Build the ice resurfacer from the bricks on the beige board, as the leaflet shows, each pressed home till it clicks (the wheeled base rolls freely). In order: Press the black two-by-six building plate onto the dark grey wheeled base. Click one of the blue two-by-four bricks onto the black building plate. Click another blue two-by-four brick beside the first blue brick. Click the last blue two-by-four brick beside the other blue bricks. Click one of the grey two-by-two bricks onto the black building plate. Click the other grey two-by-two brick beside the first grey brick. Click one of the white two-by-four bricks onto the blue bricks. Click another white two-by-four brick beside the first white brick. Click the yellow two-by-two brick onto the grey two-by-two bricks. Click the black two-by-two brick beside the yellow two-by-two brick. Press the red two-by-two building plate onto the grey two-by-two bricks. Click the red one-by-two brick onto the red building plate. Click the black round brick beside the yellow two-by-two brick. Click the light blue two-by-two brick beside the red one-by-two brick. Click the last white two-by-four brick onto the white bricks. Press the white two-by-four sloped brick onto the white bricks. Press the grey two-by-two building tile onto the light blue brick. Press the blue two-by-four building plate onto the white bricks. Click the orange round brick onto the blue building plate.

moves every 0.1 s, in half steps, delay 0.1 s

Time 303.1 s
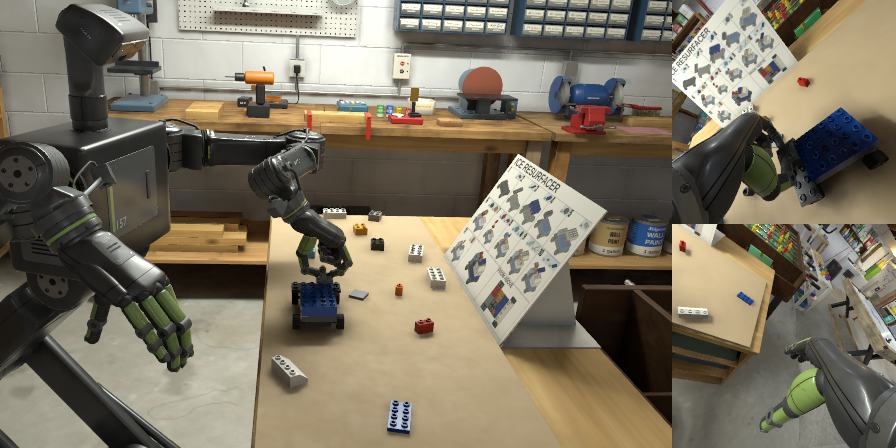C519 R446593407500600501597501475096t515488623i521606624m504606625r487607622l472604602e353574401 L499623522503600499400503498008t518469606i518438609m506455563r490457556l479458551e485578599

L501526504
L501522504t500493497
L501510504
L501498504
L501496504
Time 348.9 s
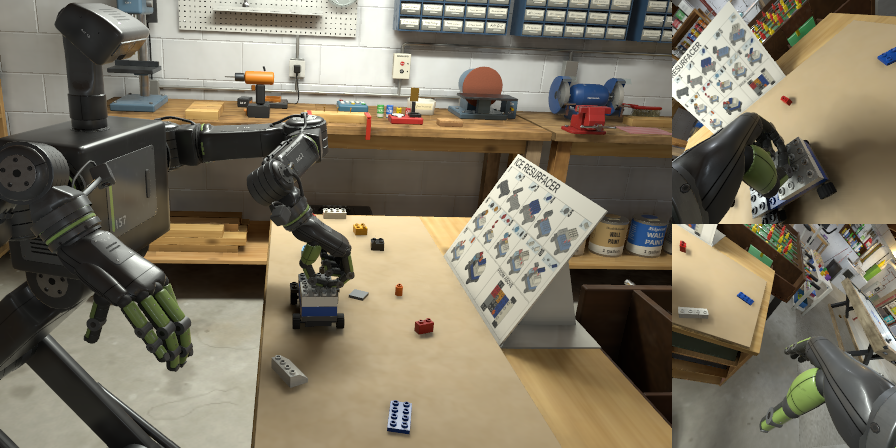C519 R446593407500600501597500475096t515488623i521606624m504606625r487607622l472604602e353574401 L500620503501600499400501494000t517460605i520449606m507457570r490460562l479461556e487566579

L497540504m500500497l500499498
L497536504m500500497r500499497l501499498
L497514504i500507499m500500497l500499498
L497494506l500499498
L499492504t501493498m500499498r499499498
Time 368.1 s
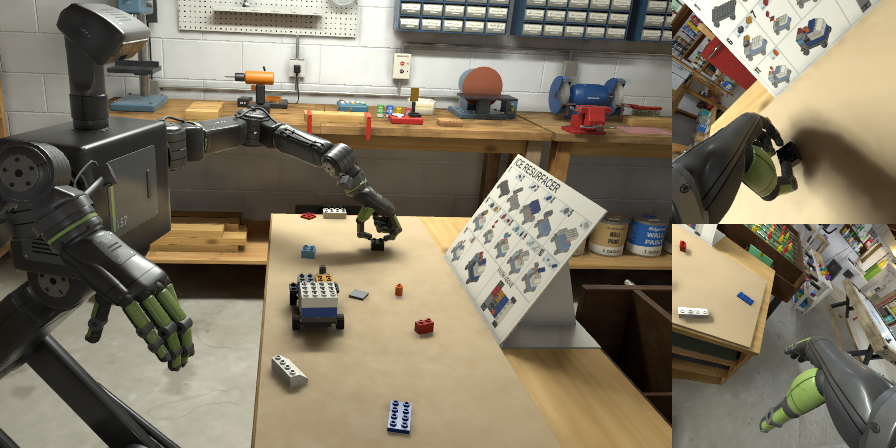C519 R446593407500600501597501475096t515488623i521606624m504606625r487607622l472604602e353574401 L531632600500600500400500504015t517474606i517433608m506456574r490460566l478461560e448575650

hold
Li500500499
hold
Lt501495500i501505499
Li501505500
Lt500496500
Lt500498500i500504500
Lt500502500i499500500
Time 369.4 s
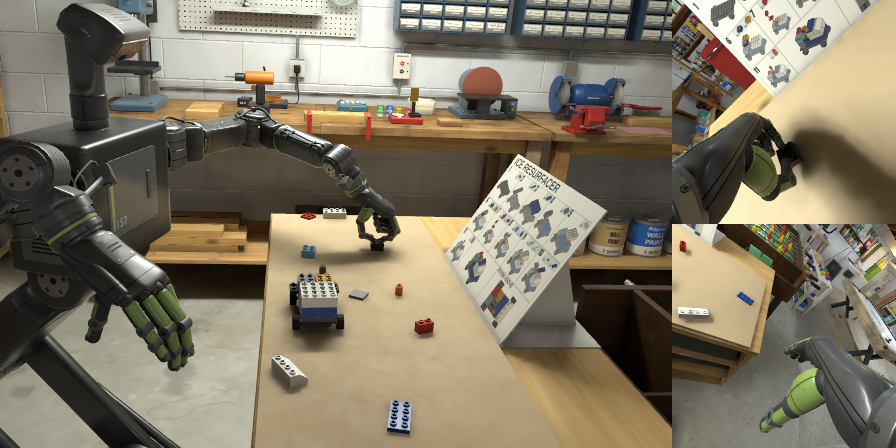C519 R446593407500600501597501475096t515488623i521606624m504606625r487607622l472604602e353574401 L531633600500600500400500504008t518470606i518438608m506456571r490460563l479461557e448575650

Lm500500497
Lm500500497r500500497
Lt500493497i501508496m500500497r500500497l500500498
L500498500t500492496i501509495m500500497l500500498
L500486500t500494497i501508496m500500497r500499498l500500498
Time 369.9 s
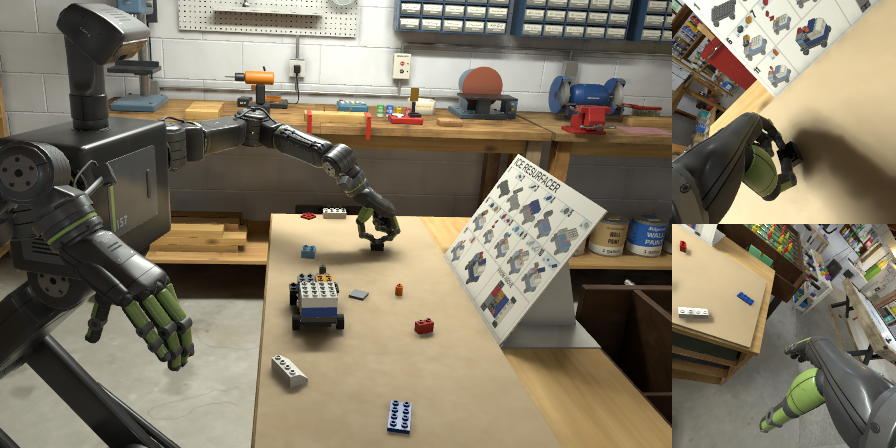C519 R446593407500600501597501475096t515488623i521606624m504606625r487607622l472604602e353574401 L531633600500600500400500504008t518470607i518438608m506456566r491460559l479460553e447575650

L500470500t500495497i501506497m500500497r499499498l500499498
L497454496m500499498
L494448487i501507497r499499499
L483448462500498500500l500499499
L469456432r500498499
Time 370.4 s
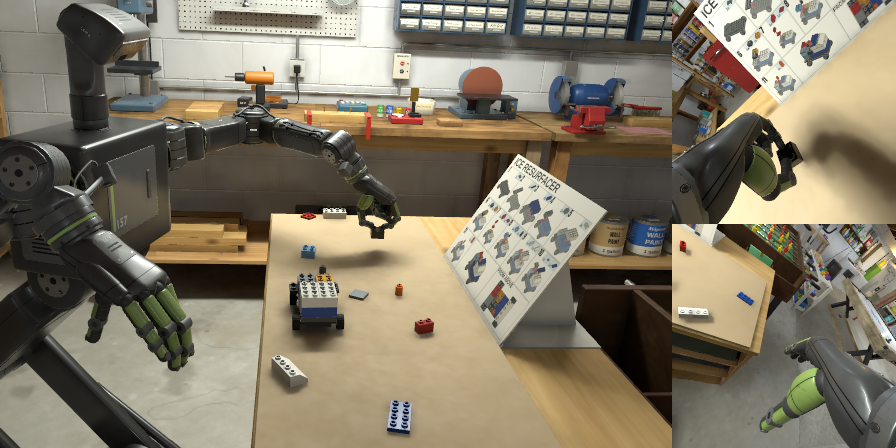C519 R446593407500600501597501475096t515488623i521606624m504606625r487607622l472604602e353574401 L530623598500600500400500504008t518469607i518438609m506455563r490459557l479459551e447574650

L458462409500496500500t500495497e533482477
L452466397t500494497i502508496
L449470394500496500500t500493496i502509495
L449476392500496502500
L449478390500496502500
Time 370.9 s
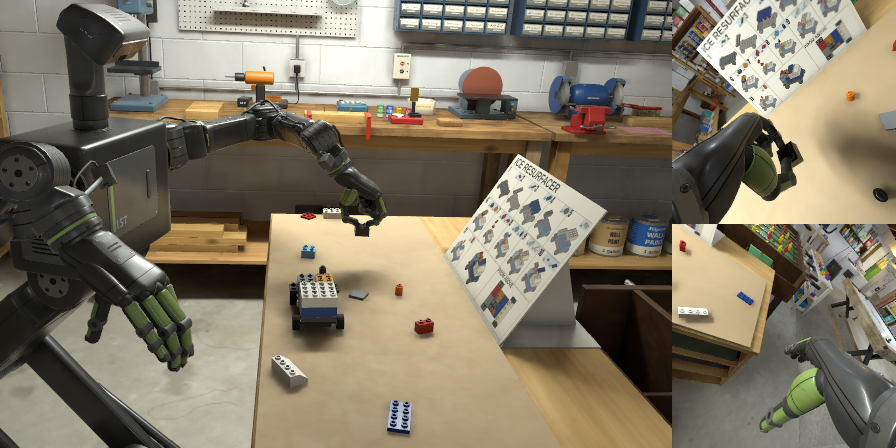C519 R446593407500600501597501475096t515488623i521606624m504606625r487607622l472604602e353574401 L518614573501600500400501501008t518469607i518438609m506455563r490457556l478458551e457570644

L449480390500496500500e569474426
L449482390500496500500e567466414
L449486392500496500500
L449488392500496500500
L449490392498496502500
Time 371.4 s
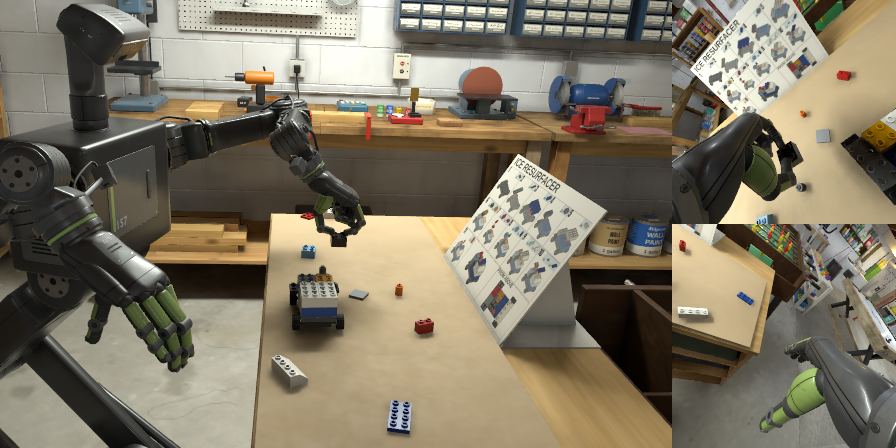C519 R446593407500600501597501475096t515488623i521606624m504606625r487607622l472604602e353574401 L504609543501600501400501497008t518469607i518438609m506455563r490457556l478458550e475563623

L452496397498496502500e541482384
L453500403e529480387
L461504420500498500500e518482405
L470510441e506478425
L481514464498498500500e502482451
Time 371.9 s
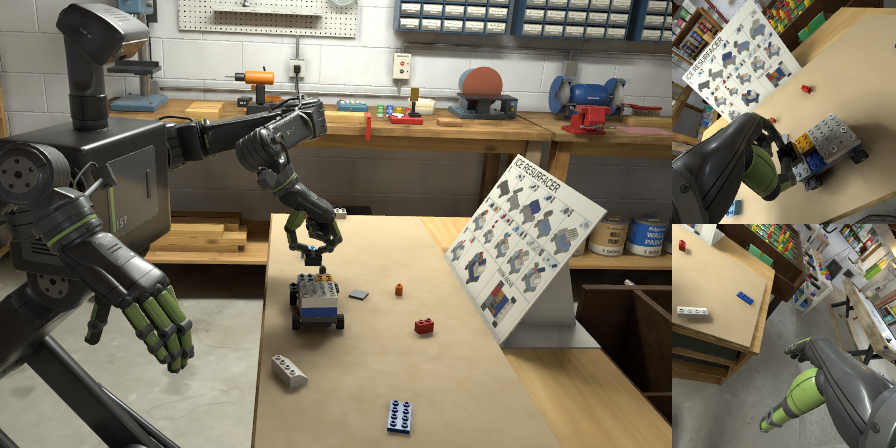C519 R446594407499600501597501475096t515488623i521606624m504606625r487607622l472604602e353574401 L492610517500600501400500494008t518469607i518438609m506455563r490457556l478458550e485558593

L490512483t500494497
L496508497t500497499i501506497
L500504502500500500500t500498499i501505497r500500501l500500501
Lm500500501
Ll501500502
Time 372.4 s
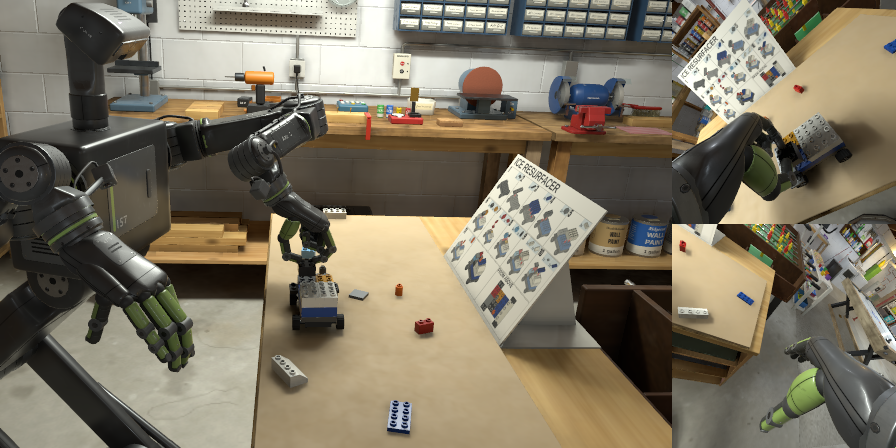C519 R446593407500600501597501476096t515488623i521606624m504606625r487607622l472604602e353573401 L490612514500600500400500493008t518470607i518438608m506455563r490457556l478458551e485556587

Lt499497498m500500502r500501501
L498498502
hold
L499498504
hold
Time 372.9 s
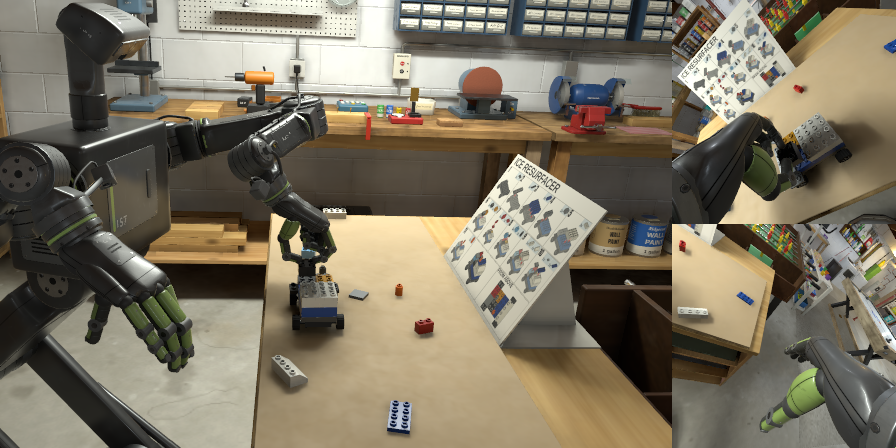C519 R446593407500600501597501475096t515488623i521606624m504606625r487607622l472604602e353573401 L490612514500600500400500493008t518470607i518438608m506455565r490458558l479458552e485556587

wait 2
Li501505497m500500499
Lt500496498i501506497r500499499l500500499
hold
L498498502m500500499
Lr500500499
Lm500500499
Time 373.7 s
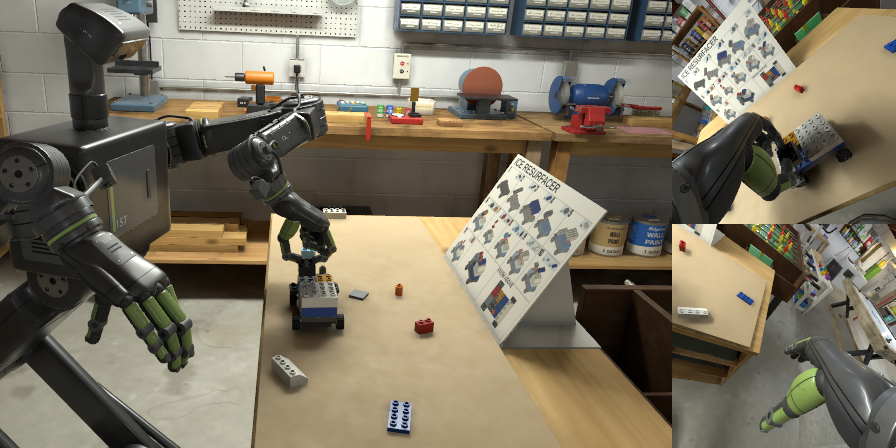C519 R446593407500600501597501475096t515488623i521606624m504606625r487607622l472604602e353573401 L490612514500600500400500493008t518470607i518438608m506455564r490457557l478458552e485556587

Ll500500499
Lt500495497
Li501507497
hold
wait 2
L500508502498500502500t500494497
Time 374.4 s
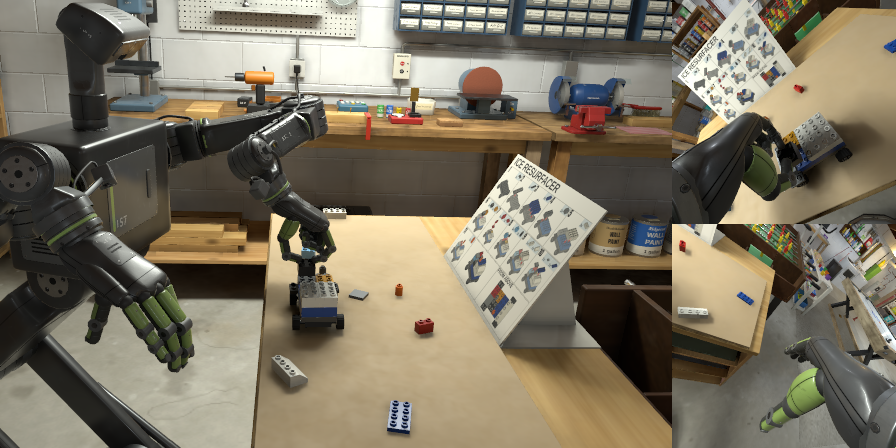C519 R446593407500600501597501475096t515488623i521606624m504606625r487607622l472604602e353573401 L490612514500600500400500493008t518470607i518438608m506455563r490457556l478458551e485556587

L502520502497500504500
L502522500
L502516500i502508496
L500510500t500493497i502509496
L500508500
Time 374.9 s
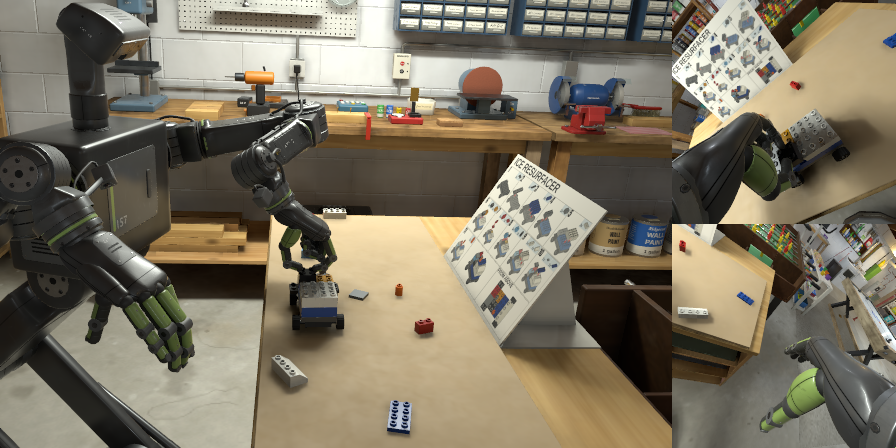C519 R446593407500600501597501475096t515488623i521606624m504606625r487607622l472604602e353573401 L491617514498600499400498493008t518470607i518438608m506455563r490457556l478458551e486559587

L500506500
L502506502
L500506502
L500506502
L498504502
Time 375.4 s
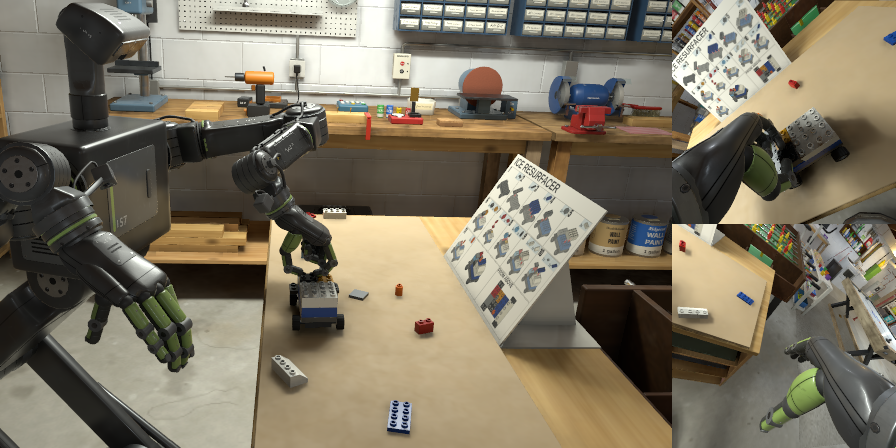C519 R446593407500600501597501475096t515488623i521606624m504606625r487607622l472604602e353573401 L491619513498600499400498493008t518470607i518438609m506455563r490457556l478458551e486561587

Lt500492496i501509495
hold
hold
hold
L498508502
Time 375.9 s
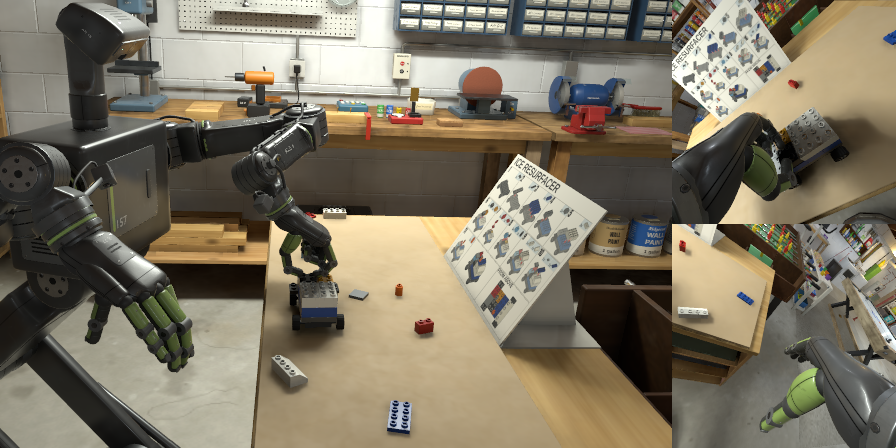C519 R446593407500600501597501475096t515488623i521606624m504606625r487607622l472604602e353573401 L491619513498600499400498493008t518470607i518438608m506455563r490457556l478458551e486561587

L498512502
L499516504
L501520504
hold
hold
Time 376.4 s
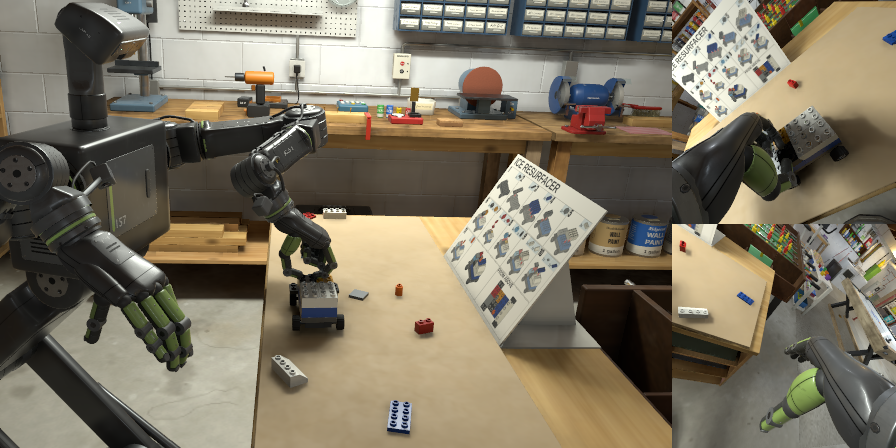C519 R446593407500600501597500475096t515488623i521606624m504606625r487607622l472604602e353573401 L491620513499600498400499493008t518470607i518438607m506455563r490457556l478458551e486562587

L501506504
L501496504
L501494504
hold
L498496502
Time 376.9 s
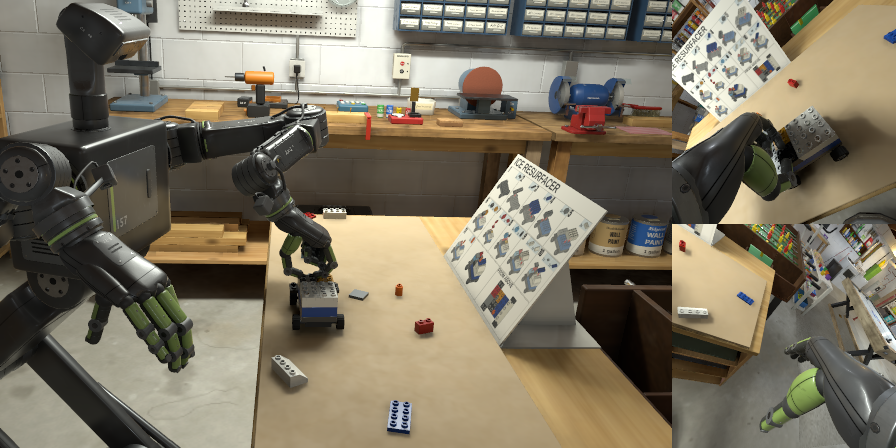C519 R446593407499600501597501475096t515488623i521606624m504606625r487607622l472604602e353573401 L491620513498600499400498493008t518470607i518439608m506455563r490457556l478458551e486562587

hold
hold
hold
hold
hold
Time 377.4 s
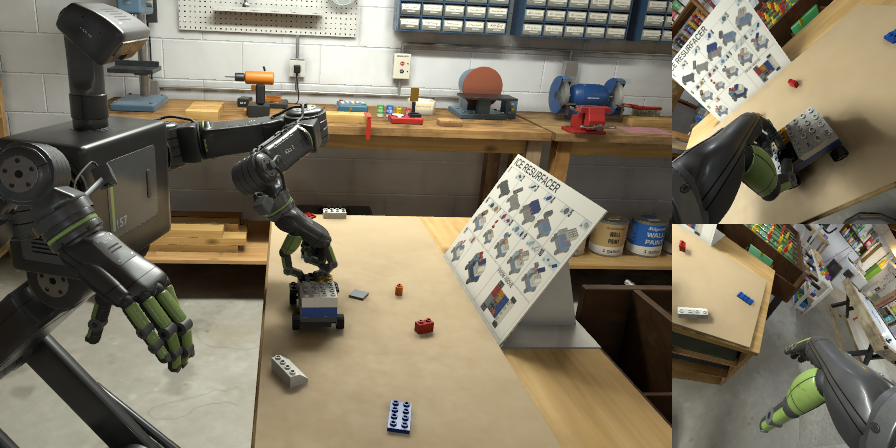C519 R446593407500600501597501475096t515488623i521606624m504606625r487607622l472604602e353573401 L491620513498600499400498493008t518470607i518439608m506455563r490457556l478458551e486562587

Lt500495498i501505498
Lt500500499i500501500
L498496502t500502500i500498500
Lt500505502i500496500
Lt500504501
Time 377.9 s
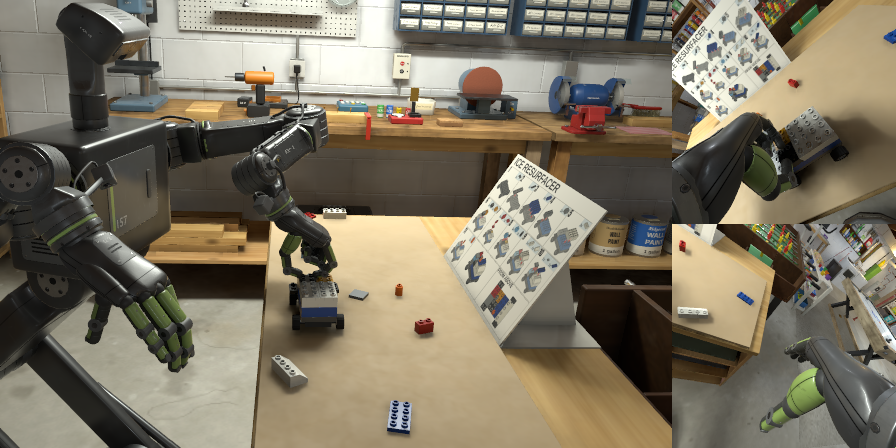C519 R446593407500600501597501475096t515488623i521606624m504606625r487607622l472604602e353573401 L491619513498600499400498493010t518471607i518438608m506455563r490457556l478458551e486561587

L500498502t500501499i500497500m500501505r500500503l500501504
Lm500502507r500501504l500501503
Lm500501507r500501503l501503504
L498496502m500500506r500502505l501501504
L498488502501500496500t499499500r500501505l501501504
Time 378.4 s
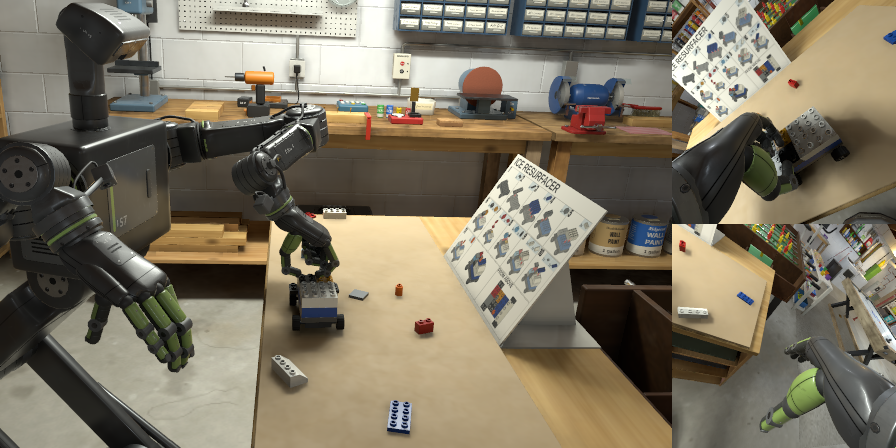C519 R446593407500600501597501475096t515488623i521606624m504606625r487607622l472604602e353573401 L491619513498600499400498493013t518473607i518434608m506457570r490459560l478461555e486561587

L498486502m500500503r500501505l500500503
L498492502502500498500r500500502
Lr500500502l500500502
L500498502
hold
hold
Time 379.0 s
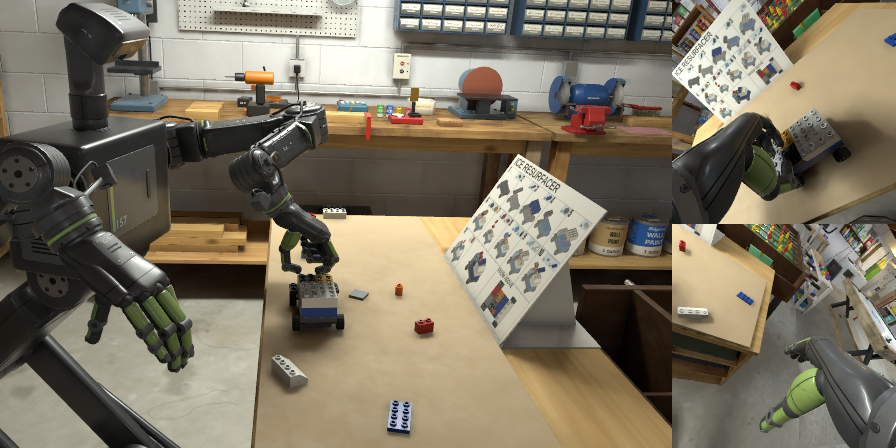C519 R446593407500600501597501475096t515488623i521606624m504606625r487607622l472604602e353573401 L491617513500600500400500493012t517472607i518434608m506457574r490460566l478461560e486560586

hold
Lt500495500i500505500
hold
Li500505500
Li501506500
hold
Lt501498500i501506500
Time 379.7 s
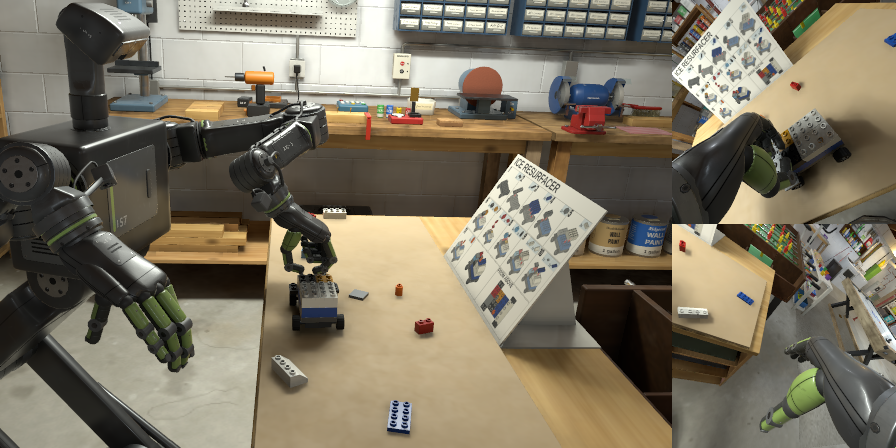C519 R446593407500600501597501475096t515488623i521606624m504606625r487607622l472604602e353573401 L491617513500600500400500493004t517467607i518440608m506457574r490460566l478461560e486560586

Lt500497500i500506500
Li500506499
Lt500497499
Lt500496499
L498500500i500501500
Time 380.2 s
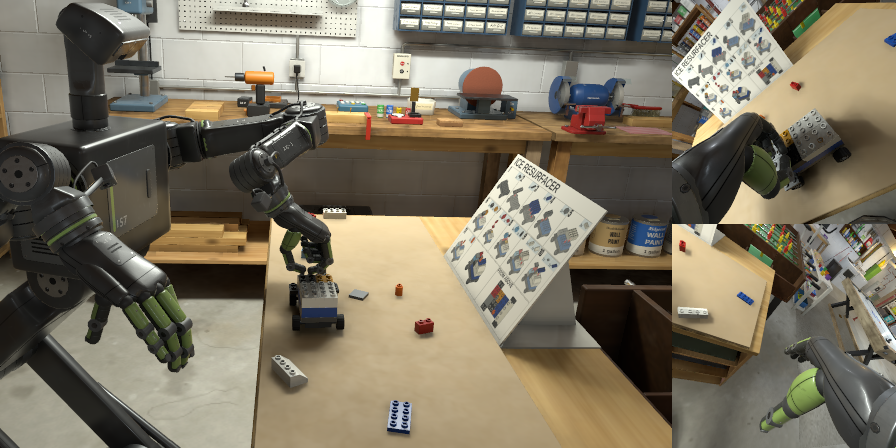C519 R446593407500600501597501475096t515488623i521606624m504606625r487607622l472604602e353573401 L491617513500600500400500493000t517464607i519448608m506457574r490460566l478461560e486560586

L498502498t500496500
L498502498t500496500
L498504500t500498500
L498508502t501498498i501503498m500500499r500500499l500500499
L498514502m500500497r500500497l501500497
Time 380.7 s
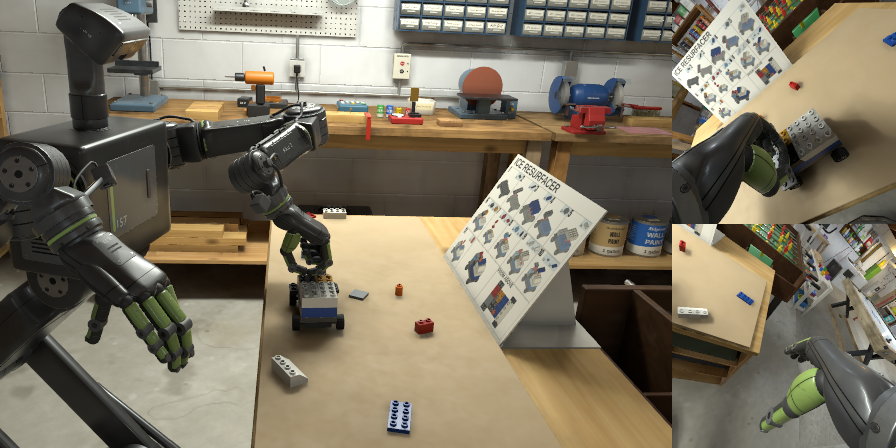C519 R446593407500600501597501475096t515488623i521606624m504606625r487607622l472604602e353573401 L491618513500600500400500493000t517460607i519448609m506457574r490460566l478461560e486561585

L498518502e502506498
L496524503t500498499m500500497r500500497l501500497e501506496
L497524504t500497499i500503500m500500497l500499498
L497524504502502502500t501494498i501506499m500500497r500500497
L497516504t501492497i501507498m500500497l500499498
